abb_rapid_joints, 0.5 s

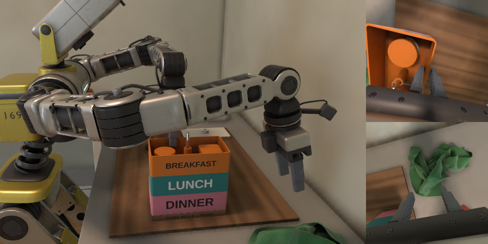R joints 105 53 -96 64 -87 85 11, 574 -410 984, 25 0 -97, 0 -100 0, 56. L joints 108 -14 -92 73 -71 89 -93, 356 -157 971, 0 0 -100, 0 100 0, 15. Torso joints 334. Base. Camera 260 -951 1310, 15 93 -34, 99 -15 2
T_ROB_R: MoveAbsJ [105.1,52.8,-95.9,64.3,-87.4,85.1,11.4], vmax, fine, tool0;
T_ROB_R: g_MoveTo 56.1;
T_ROB_L: MoveAbsJ [108.2,-14.2,-91.7,72.7,-71.3,89.3,-93.4], vmax, fine, tool0;
T_ROB_L: g_MoveTo 14.8;
Set_torso [334.0];
Set_base [0.0,0.0,0.0];

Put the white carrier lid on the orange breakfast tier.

T_ROB_L: MoveAbsJ [114.0,-4.7,-87.9,73.1,-64.0,96.4,-89.6], vmax, fine, tool0;
Set_base [0.1,0.0,0.0];
